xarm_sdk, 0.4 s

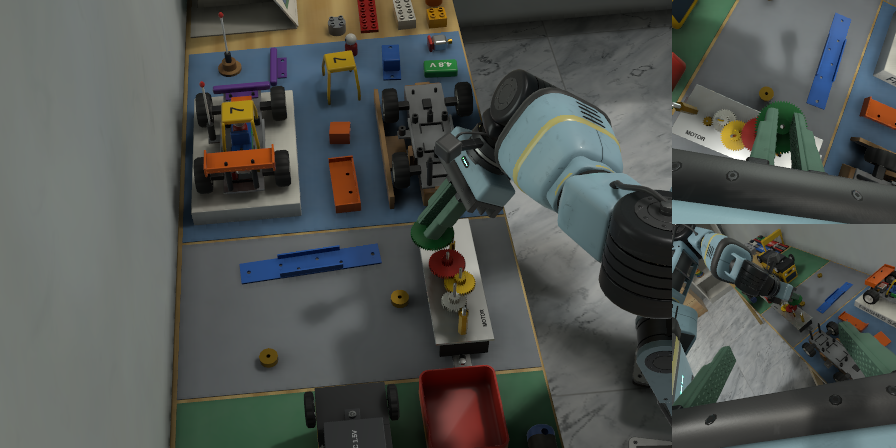R 409 -38 1157, 15 87 -48, 97 -22 -10, 110. L 492 322 898, 50 28 -82, 50 -87 0, 15. Base. Camera 373 1171 1887, 18 -63 -75, -97 -23 -5
right.set_servo_cartesian([408.6, -37.9, 1156.9, -168.4, -60.7, 67.2])
right.set_gripper_position(850)
left.set_servo_cartesian([491.9, 322.3, 898.0, 179.9, -35.1, 29.9])
left.set_gripper_position(113)
base.move(0.0, 0.0, 0.0)

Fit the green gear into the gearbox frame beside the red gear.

right.set_servo_cartesian([408.7, -38.0, 1157.0, -168.4, -60.7, 67.2])
left.set_servo_cartesian([466.4, 297.6, 890.4, 179.9, -34.9, 30.7])
left.set_gripper_position(2)
